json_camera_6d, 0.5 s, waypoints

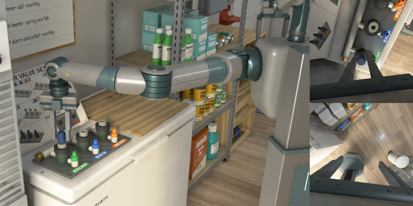R 581 -315 2124, -3 92 39, 97 -6 22, 128. L -337 121 1527, -4 92 39, 100 7 -5, 38. Base. Camera 1691, 4 -92 -40
{"right": {"position": [0.581, -0.315, 2.124], "rotation": [-0.226, -0.391, 0.892, 0.974, -0.058, 0.221], "gripper": 0.128}, "left": {"position": [-0.337, 0.121, 1.527], "rotation": [0.073, -0.390, 0.918, 0.997, 0.065, -0.051], "gripper": 0.038}, "base": [0.000, 0.000, 0.000]}

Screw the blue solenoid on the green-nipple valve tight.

{"right": {"position": [0.580, -0.315, 2.124], "rotation": [-0.226, -0.391, 0.892, 0.974, -0.057, 0.221], "gripper": 0.128}, "left": {"position": [-0.337, 0.120, 1.526], "rotation": [-0.897, -0.206, 0.391, 0.441, -0.344, 0.829], "gripper": 0.038}, "base": [0.000, 0.000, 0.000]}
